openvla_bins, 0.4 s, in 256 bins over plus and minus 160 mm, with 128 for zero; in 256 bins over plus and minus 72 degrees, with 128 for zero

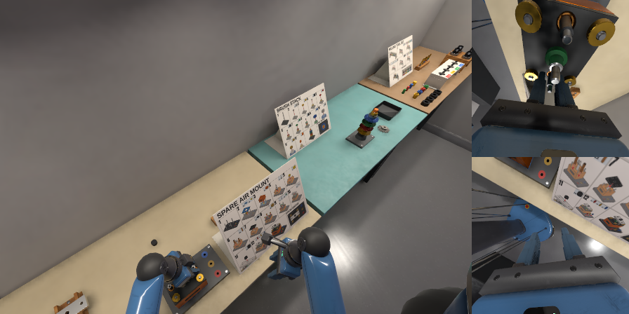R 121 349 698, -31 62 72, 20 -69 69, 44. L -150 387 763, 30 43 85, -63 -58 52, 22. Base. Camera 1765, 0 -67 -74

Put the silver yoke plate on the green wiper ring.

128 128 128 128 128 128 119 128 117 116 128 128 128 59 128 128 128
